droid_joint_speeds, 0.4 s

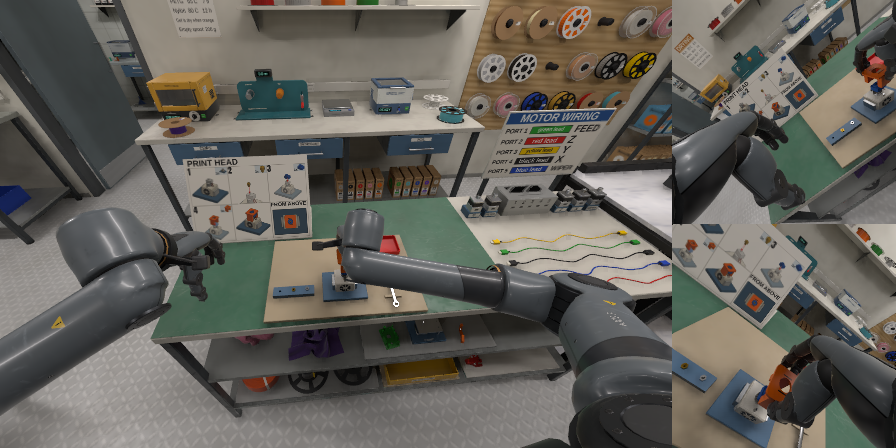R joints 38 54 -55 118 25 -80 76, 570 -143 153, 1 1 -100, 99 -15 0, 45, tips 16 16 124, 26 77 125, 6 78 125, -13 42 56. L joints 27 63 -30 141 42 -87 57, 488 157 264, 0 0 -100, -99 16 0, 68, tips 17 -5 124, 27 -89 125, 6 -89 124, -13 -40 67. Torso joints 757. Camera 132 -19 668, 73 -17 -66, -22 -98 0

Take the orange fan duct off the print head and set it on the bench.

[0.29, -0.30, -0.10, -0.47, 0.07, 0.06, -0.08, 0.69, 0.000, 0.000, 0.000, 0.000, 0.000, 0.000, 0.000, 0.000, 0.000, 0.000, 0.000, 0.000, -0.01, 0.00, 0.00, 0.00, 0.00, 0.01, 0.00, 0.29, 0.000, 0.000, 0.000, 0.000, 0.000, 0.000, 0.000, 0.000, 0.000, 0.000, 0.000, 0.000, 0.001]
